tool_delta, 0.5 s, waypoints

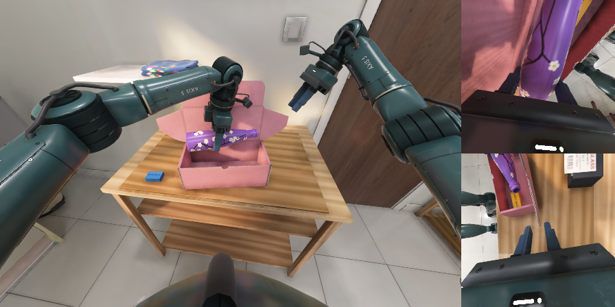R 216 199 507, -49 87 1, -4 -3 100, 25. L -52 286 427, -21 98 6, 21 11 -97, 63. Base. Head -3 39. Camera 452, 0 63 78, 100 0 0

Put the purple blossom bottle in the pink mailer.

R498503504505491498500 L511499574504498497497 B500500500
